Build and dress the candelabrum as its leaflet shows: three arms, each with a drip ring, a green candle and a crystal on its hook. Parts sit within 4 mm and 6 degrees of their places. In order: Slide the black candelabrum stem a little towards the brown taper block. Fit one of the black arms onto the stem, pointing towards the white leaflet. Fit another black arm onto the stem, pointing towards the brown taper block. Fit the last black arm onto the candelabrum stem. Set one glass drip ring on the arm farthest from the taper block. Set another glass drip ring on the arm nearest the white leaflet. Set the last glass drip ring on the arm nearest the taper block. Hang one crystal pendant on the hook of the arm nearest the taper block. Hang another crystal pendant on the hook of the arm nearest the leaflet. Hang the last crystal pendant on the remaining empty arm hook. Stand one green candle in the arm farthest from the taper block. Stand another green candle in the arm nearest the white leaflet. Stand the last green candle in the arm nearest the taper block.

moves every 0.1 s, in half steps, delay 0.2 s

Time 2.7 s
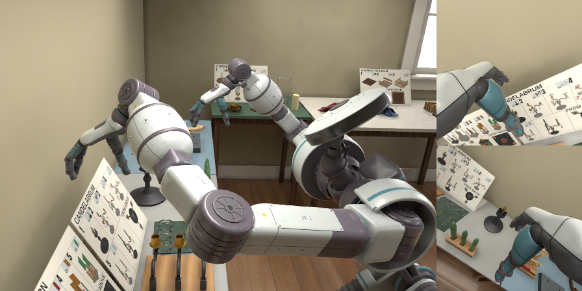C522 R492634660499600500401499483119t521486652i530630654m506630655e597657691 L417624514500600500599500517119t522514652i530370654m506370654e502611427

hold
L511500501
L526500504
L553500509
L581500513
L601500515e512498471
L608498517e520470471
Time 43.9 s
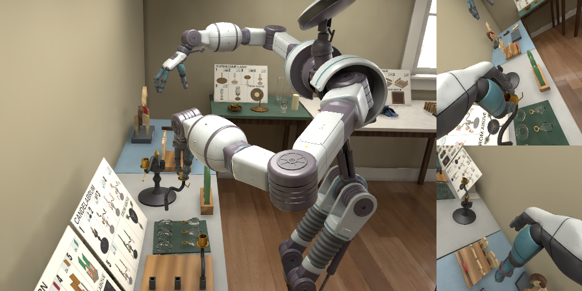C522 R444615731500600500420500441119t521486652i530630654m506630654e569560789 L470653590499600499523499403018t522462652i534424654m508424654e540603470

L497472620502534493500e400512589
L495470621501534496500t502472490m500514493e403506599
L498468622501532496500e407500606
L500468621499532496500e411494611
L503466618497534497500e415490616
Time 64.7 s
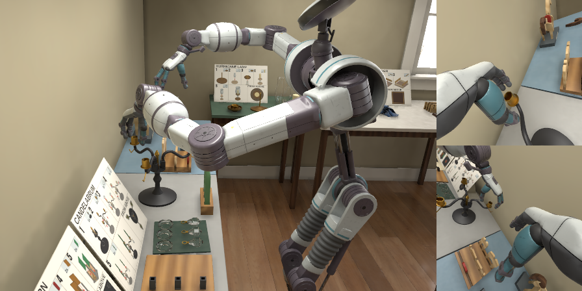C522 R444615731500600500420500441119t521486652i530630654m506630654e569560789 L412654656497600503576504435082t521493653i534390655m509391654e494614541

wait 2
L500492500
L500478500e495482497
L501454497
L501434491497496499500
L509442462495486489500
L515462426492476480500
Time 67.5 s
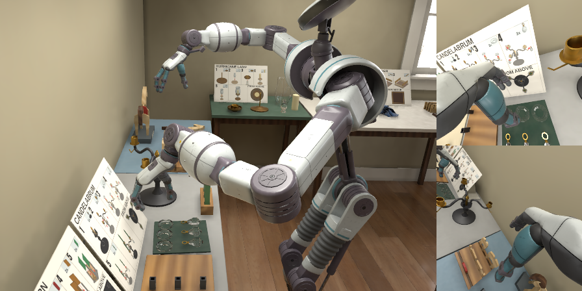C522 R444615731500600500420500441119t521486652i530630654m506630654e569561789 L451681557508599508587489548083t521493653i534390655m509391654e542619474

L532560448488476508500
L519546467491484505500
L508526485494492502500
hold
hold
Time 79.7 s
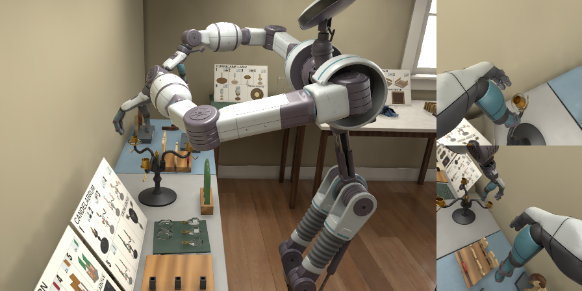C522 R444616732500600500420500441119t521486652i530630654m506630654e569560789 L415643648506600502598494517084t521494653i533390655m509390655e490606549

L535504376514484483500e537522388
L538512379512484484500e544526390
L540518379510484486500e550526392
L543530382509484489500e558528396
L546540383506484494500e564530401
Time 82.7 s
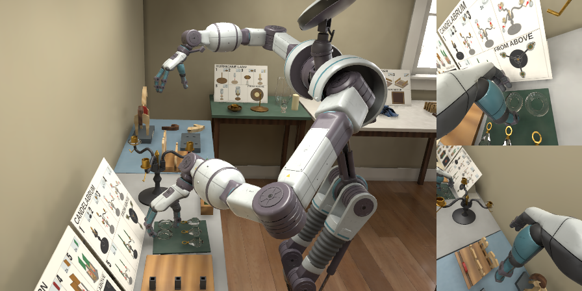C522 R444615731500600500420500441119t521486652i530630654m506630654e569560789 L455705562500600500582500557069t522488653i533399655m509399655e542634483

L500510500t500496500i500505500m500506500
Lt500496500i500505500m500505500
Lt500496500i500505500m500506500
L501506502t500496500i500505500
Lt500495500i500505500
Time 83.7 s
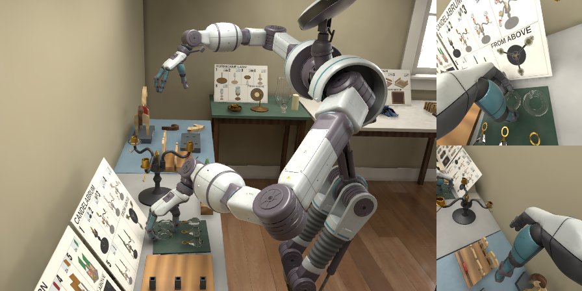C522 R444615731500600500420500441119t521486652i530630654m506630654e569560789 L455707562500600500582500557054t521483654i534409655m509408655e542635483

L500500500t500496499i500502499m500502499
Lt501490499i500505499m500503499
Lt501485498i500507499m500505498
Lt501484498i499507499m499507498
L500498500i499508499m499508498
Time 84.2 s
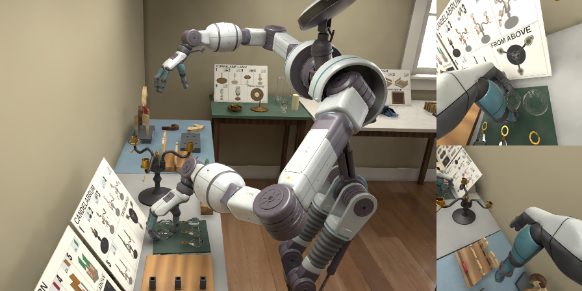C522 R444615731500600500420500441119t521486652i530630654m506630654e569560789 L455707562500600500582500557050t522481653i534410655m509410655e543635483

L500492500i499509499
L500482500t500485498
L496462501m500507498
L491440505503502501500e491474490
L480418510505506503500e486464488
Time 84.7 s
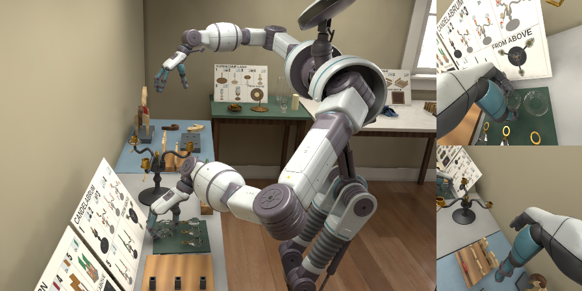C522 R444615731500600500420500441119t521486652i530630654m506630654e569560789 L455704562500600500582500557049t521481653i534411655m509411655e542634483

L471404513507510502500e482460489
L464396518509512501500e479462492
L458392521509512501500e474460496
L458392526511512501500e471460501
L457392530511512503500e468462506
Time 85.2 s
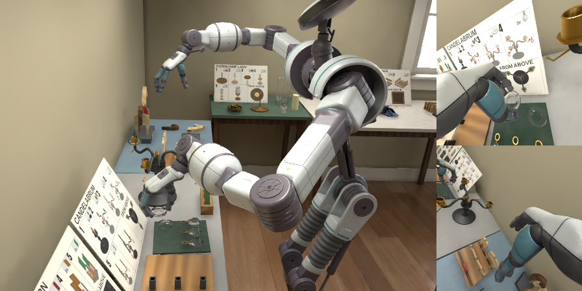C522 R444615731500600500420500441119t521486652i530630654m506630654e569560789 L448680566498600506587499550049t521481653i534411655m509411655e538624480

L457396538511512503500e464466513
L458400547510512505500e460470521
L458406559510512505500e456476528
L461416569513512507500e452482536
L463426576513512507500e454488539
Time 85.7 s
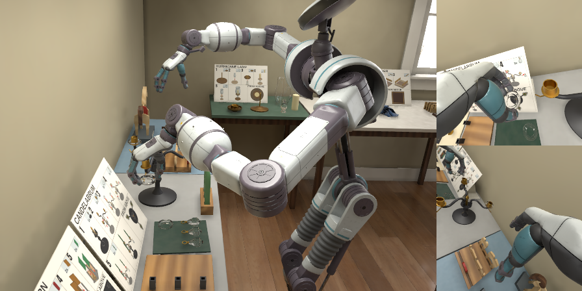C522 R444615731500600500420500441119t521486652i530630654m506630654e569560789 L437654577496599515591497540049t521481653i534411655m509411655e528616484

L467440577513512507500e456492541
L475462562511510507500e470498532
L485488538508506506500e485506519
L495500516
L499502504
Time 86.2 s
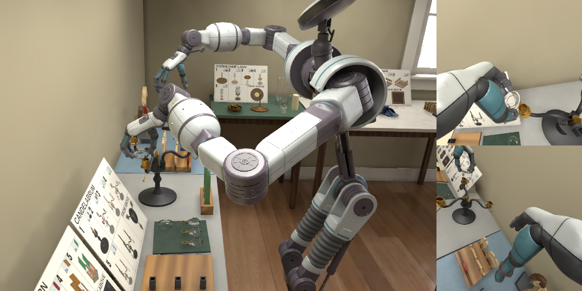C522 R444615732500600500420500441119t521486652i530630654m506630654e569560789 L429642594493597524595499532049t521481653i534411655m509411655e519614493

hold
hold
hold
hold
L508504506
L516510512
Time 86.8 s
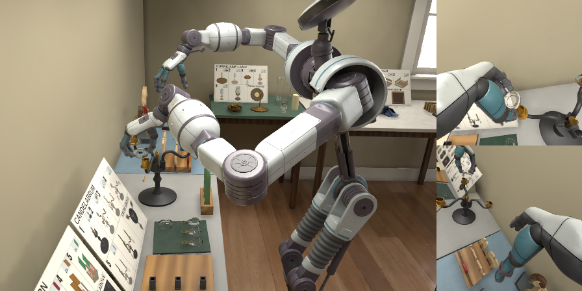C522 R444615732500600500420500441119t521486652i530630654m506630654e569560789 L429642594492596525595499532049t521481653i534411655m509411655e519615493

L522518516
L520520517
L514520512
L507518508
L499516504
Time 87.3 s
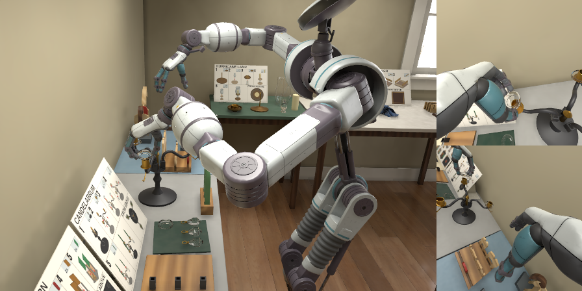C522 R444615732500600500420500441119t521486652i530630654m506630654e569560789 L433646598492596525595499532049t521481653i534411655m509411655e520618494

L497512505
L498510507498500501500
L499508509496500499500
L497508509488500495500
L497506509481500493500
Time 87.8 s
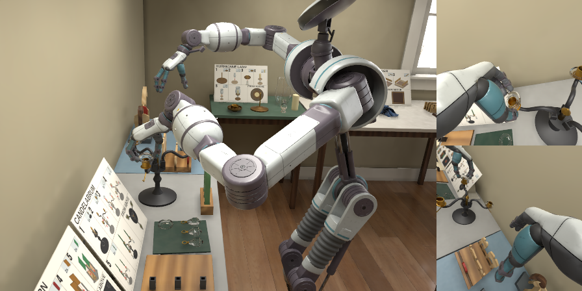C522 R444615731500600500420500441119t521486652i530630654m506630654e569560789 L433649599492597524595499532049t521481653i534411655m509411655e519619495

L497506509477500494500e466476531
L497506505479500494500
L499506504481500493500
L501508502486500494500t502484498i499508498
L501504502491500497500
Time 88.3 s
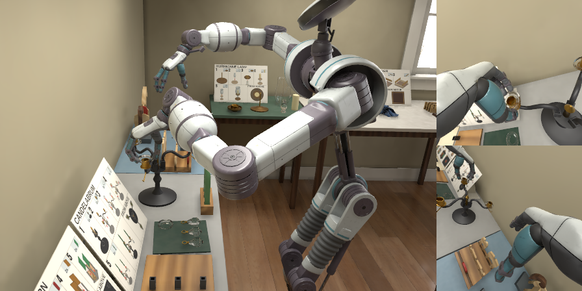C522 R444615732500600500420500441119t521486652i530630654m506630654e569560789 L433651600499600506595499532049t521481653i534411655m509411655e512615502

hold
hold
hold
hold
L500504500498500501500
L501510502496500499500
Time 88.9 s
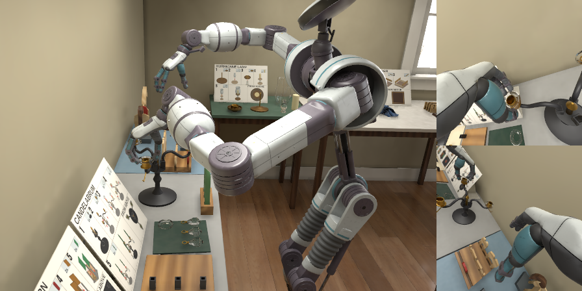C522 R444615731500600500420500441119t521486652i530630654m506630654e569560789 L433651600499600504595499532049t521481653i534411655m509411655e510615504

L501514502
L499516503
L499516503
L501514502
hold
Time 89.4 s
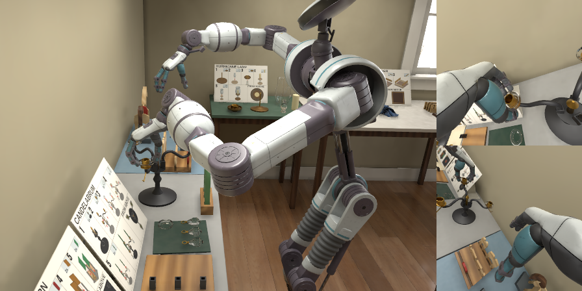C522 R444615731500600500420500441119t521486652i530630654m506630654e569560789 L433655600500600502595499532049t521481653i534411655m509411655e510616505

L500502500
hold
hold
Lt501488499i499506499m500505499
L500502500t500496500i500502500m500502500
L500504500t500501500i500499500m500499500
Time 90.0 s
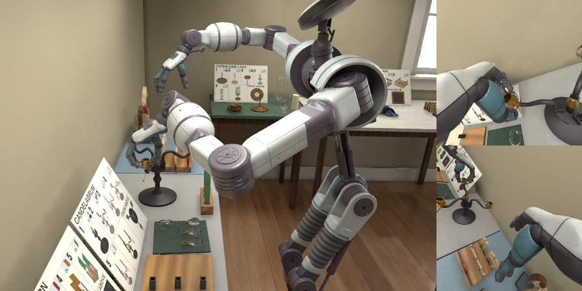C522 R444615731500600500420500441119t521486652i530630654m506630654e569560789 L433655600500600502595500532049t521481653i534411655m509411655e510616505

L500502500
L501488502i500499500m500499500
L501470502t500501500i500499500m500499500
L500446500t500503500i500497500m500497500e489472499
L502436493500504500500t500506500i500492500m500491500e493464490
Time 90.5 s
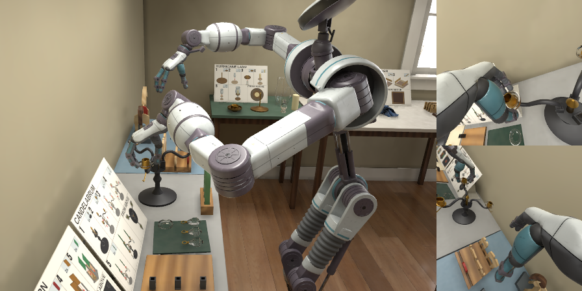C522 R444615731500600500420500441119t521486652i530630654m506630654e569560789 L433652601500600502595500532054t521483653i534409655m509409655e510616505

L511460461501520497500t500507500i500489500m500488500e524472449
L521498426504540492500t500508500i500488500m500488500e562486408
L528534399505550490500t500509500i500489500m500489500e590496384
L530550392505554490500t500505500e599498388
L533566398503556491500e603498399
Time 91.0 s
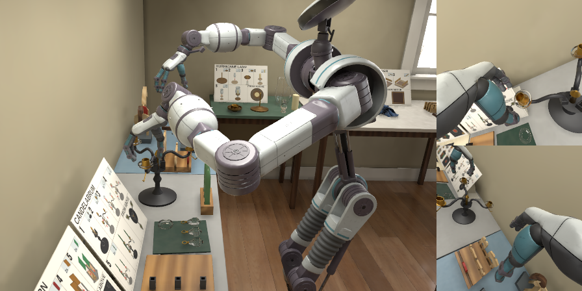C522 R444615731500600500420499441119t521486652i530630654m506630654e569561789 L437649587505600503600495506082t521494653i534392655m509392655e519610491

L536578412502560493500t500499500e597500416
L540588440501566497500e585504436
L546602467501568502500e568514456
L547606504502566506500e545526478
L545606532503560510500e526534496
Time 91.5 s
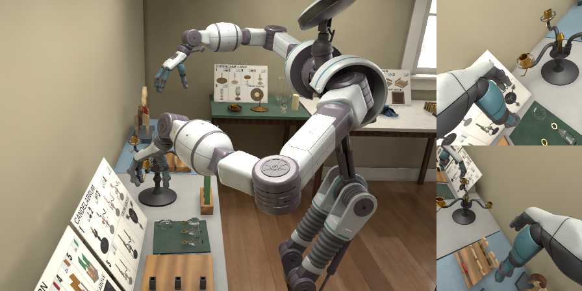C522 R444615732500600500420500441119t521486652i530630654m506630654e569560789 L446667571509600499590492458084t521494653i534390655m509390655e540611473

L539604546505552511500e513538507
L529596541505542511500
L519576528504528505500
L510550514501516504500
L503524503
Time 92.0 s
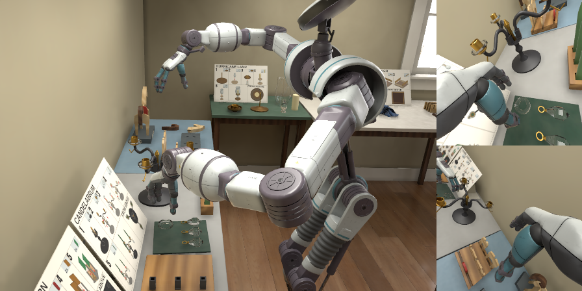C522 R444615732500600500420500441119t521486652i530630654m506630654e569561789 L454691579500600500566499425083t521494653i534390655m509390655e543619474

hold
hold
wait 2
L500508500t500497500i500503500m500503500
L497518499t500495500i500504500m500505500
L496536499i500504500
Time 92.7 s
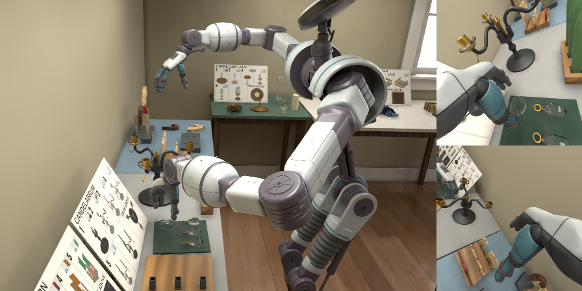C522 R444615731500600500420500441119t521486652i530630654m506630654e569561789 L455694580500600500564500423083t521494653i534390655m509390655e544621474

L496546499t500496500i500504500m500505500
L498550501t500496500i500504500m500505500
L498544501t500496500i500505500m500506500
L498534501500500500500t500496500i500505500m500506500
L502524499t500496500i500505500m500506500
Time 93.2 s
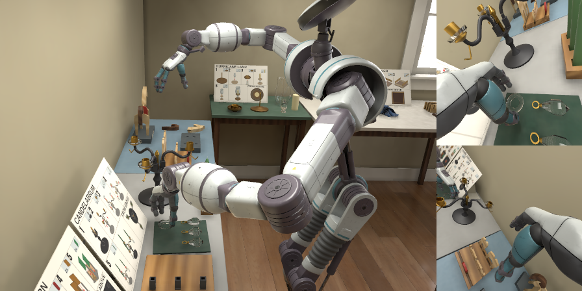C522 R444615731500600500420500441119t521486652i530630654m506630654e569561789 L454705580500600500564500423068t521487653i534398655m509399655e544625476

L499510498t500496500i500505500m500506500
Lt500496500i500505500m500506500
Lt500496500i500505500
Lt500496500i500506500m500506499
Lt500495500i500506500m500506499
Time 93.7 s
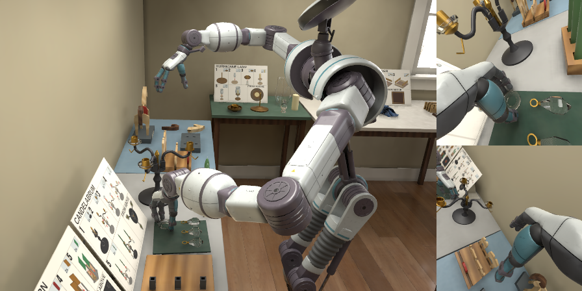C522 R444615732500600500420500441119t521486652i530630654m506630654e569560789 L454707580499600500564500423056t521482653i534406655m509405655e544627477

Lt500499500i500501500m500506500
L500500500t500497499i500502499m500501499
Lt501491499i499504499m500503499
Lt501484498i499507499m500505498
L499498498m500506498
Lt501485498i499508499m500507498
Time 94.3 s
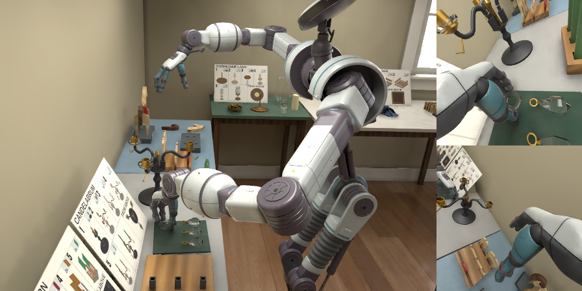C522 R444615731500600500420500441119t521486652i530630654m506630654e569561789 L454707580500600500564500423050t521480653i534409655m509409654e544627477

Lt501485498
hold
hold
L500492500
L501480502
L504458507501504502500e496478493
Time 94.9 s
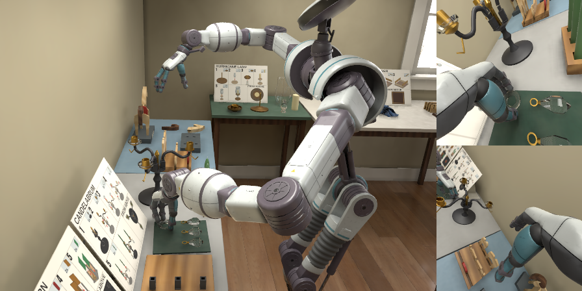C522 R444615731500600500420500441119t521486652i530630654m506630654e569561789 L454707579500600500564500423050t521480653i534410655m509409654e544626477

L509438516499510503500e491470490
L519418534499520504500e485466492
L528410550498526507500e480470498
L533404559499532509500e477468501
L535402565499532511500e473468506
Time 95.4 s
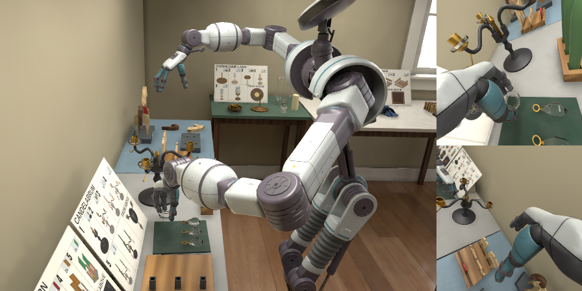C522 R444615731500600500420500441119t521486652i530630654m506630654e569561789 L456693584497600500557501418050t521480653i534410655m509409654e541620475

L535402567501534510500
L535400567501534510500
L534402569502534508500
L535404573500534508500
L533408580500536508500
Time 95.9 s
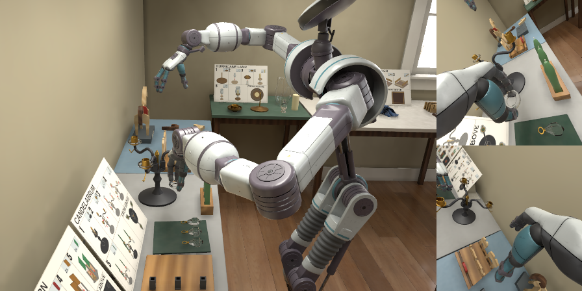C522 R444615731500600500420500441119t521486652i530630654m506630654e569560789 L464668600487599501531505405050t521480653i534410655m509409654e534612477

L530412583500538508500e438468544
L524422593500538508500e428470558
L519430601499538509500
L513450611496538508500
L505462618494536506500
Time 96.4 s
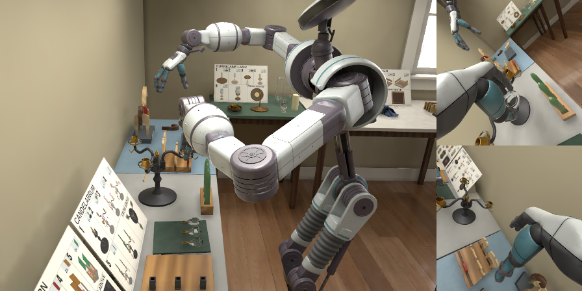C522 R444615731500600500420500441119t521486652i530630654m506630654e569560789 L472646621480598506499506400050t521480653i534410655m509409654e518606490

L501482619492534507500e418484615
L497494612492532509500e432486611
L498504582496526508500e454494583
L499512551499516504500
L499510517501508502500
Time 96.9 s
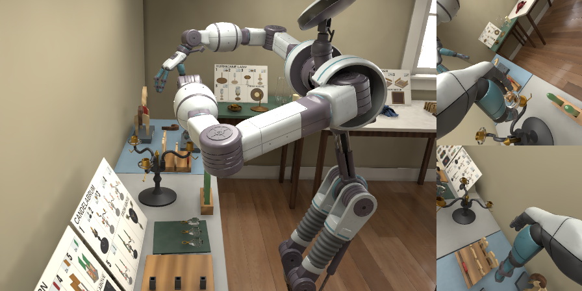C522 R444615732500600500420500441119t521486652i530630654m506630654e569560789 L472640652476597507467498405050t521480653i534410655m509409654e499602516

L499502503
L501498497500500500500
hold
hold
L501506491
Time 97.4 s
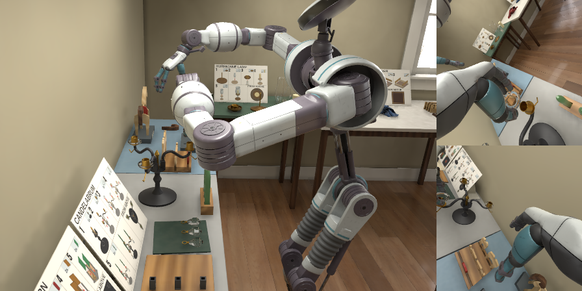C522 R444615731500600500420500441119t521486652i530630654m506630654e569560789 L472642654475597507464498407050t521480653i534410655m509409654e498603519

L506512479
L510516470
L510518470
L506520479
L501522491498500501500
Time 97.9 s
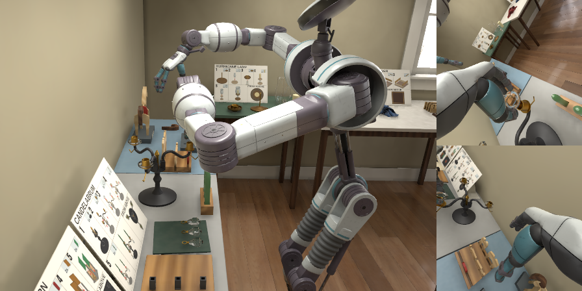C522 R444615731500600500420500441119t521486652i530630654m506630654e569560789 L473644650475597507464498407050t521480653i534410655m509409654e501605514

L496518499
L494514502
L492510502499500498500
L492508502498500494500
L492506502496500489500
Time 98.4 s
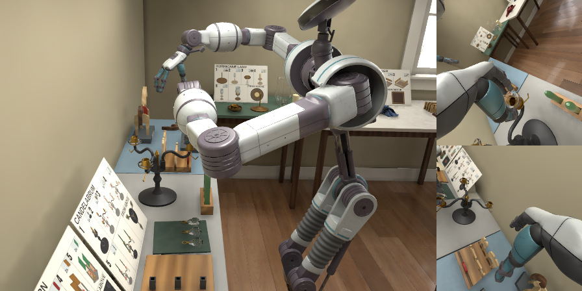C522 R444615732500600500420500441119t521486652i530630654m506630654e569560789 L473648648475597507464497407050t521480653i534410655m509409654e502607514

L490506503494500481500
L490506503492500480500
L492508502492500480500
L494508502493500483500
L496508501494500487500
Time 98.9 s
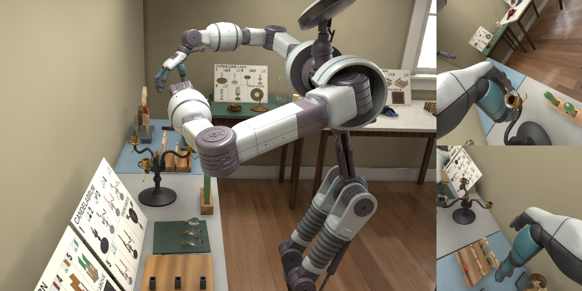C522 R444615731500600500420500441119t521486652i530630654m506630654e569560789 L472650648488599502464498407050t521480653i534410655m509409654e499607519

L498504501498500492500
hold
hold
hold
L500504500497498499500
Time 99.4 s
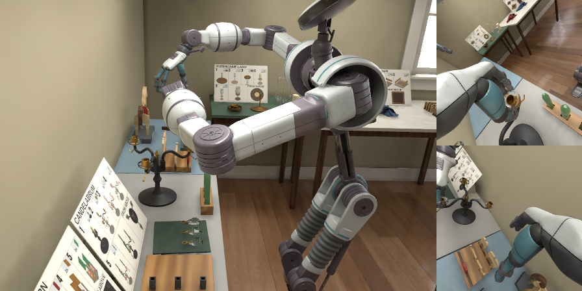C522 R444615731500600500420500441119t521486652i530630654m506630654e569560789 L472651649496600500464498407050t521480653i534410655m509409654e498608521

L500508500497500497500e499496503
L498514501e499500503
L497516499e502504499
L497518499e504508499
L497512499e504506499
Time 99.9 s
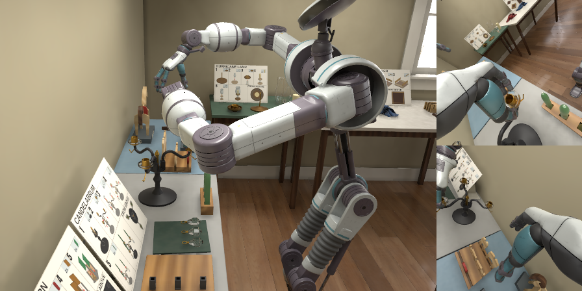C522 R444615732500600500420500441119t521486652i530630654m506630654e569560789 L472654648497600498464497407050t521480653i534410655m509409654e498608522

L498508501e502504499
Le499504498
hold
hold
hold
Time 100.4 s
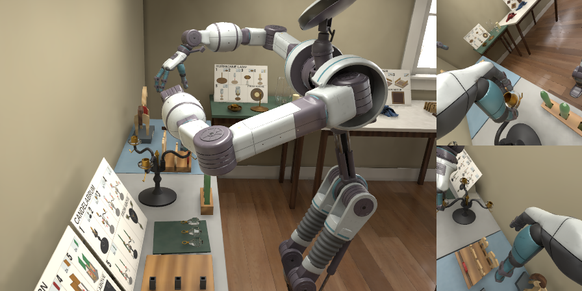C522 R444615731500600500420500441119t521486652i530630654m506630654e569561789 L471656648497600498464498407050t521480653i534410655m509409654e498609522

L499502498t500492499i500504499m500503499
L499504498t500501500i500501500m500501500
L497504499i500499500m500499500
L498502501
L498490501t500501500i500499500m500499500
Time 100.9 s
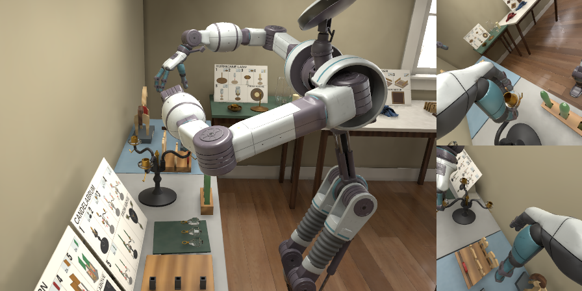C522 R444615731500600500420500441119t521486652i530630654m506630654e569560789 L471656648497600498464498407052t522481653i534408655m509408654e498609522

L500470500m500499500
L500446500t500505500i499495500m500495500
L500434494504498499500t500507500i499490500m500491500e498470486
L501448456520492498500t500505500i500491500m500492500e535502431
L503476413541484498500t500501500e584546372
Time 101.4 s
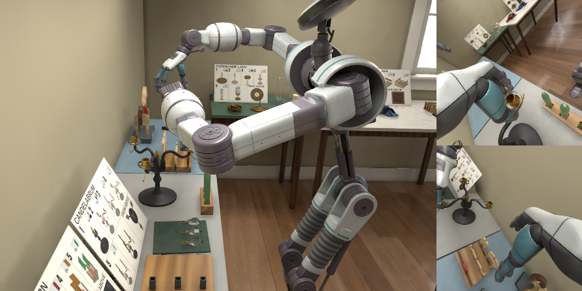C522 R444615731500600500420500441119t521486652i530630654m506630654e569560789 L471649648497600499464498407059t522484653i533404655m509404654e498605521

L507510379552480499500i500499500e626582340
L507526366552480501500e647584346
L504540371540480500500e643564372
L501552382523480499500e624540399
L500562393507484496500e596516424
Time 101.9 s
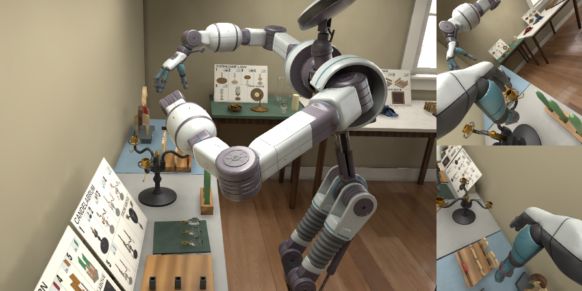C522 R444615731499600500420499441119t521486652i530630654m506630654e569560789 L472647622494594535478533408068t521487653i533398655m509398654e526619488

L499568396496486493500
L493566397485486492500
L494570399480486489500
L495572403475486487500
L494574406472486485500e522476476
